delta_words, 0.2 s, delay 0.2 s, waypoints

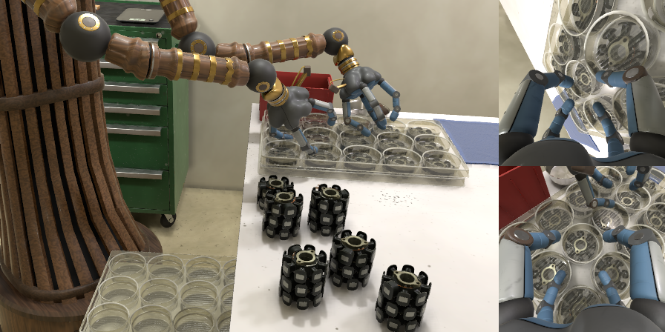R 198 644 1455, 54 70 47, 12 49 -86, 112, tips 0 -65 179, 65 0 179, 1 66 179, -64 -2 179. L 417 639 1515, 50 69 -53, -84 52 -12, 65, tips 0 49 179, 35 0 175, 0 -35 174, -50 -2 178. Camera 1527, 2 47 88, 100 -5 0

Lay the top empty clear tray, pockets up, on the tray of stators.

R right 1 up 8 away 1 tipaway 0 open 3t500499500i502500500m498502500r494503500 L up 8 near 1 tipaway 0 open 48t500518500i530500504m500470504r482502500
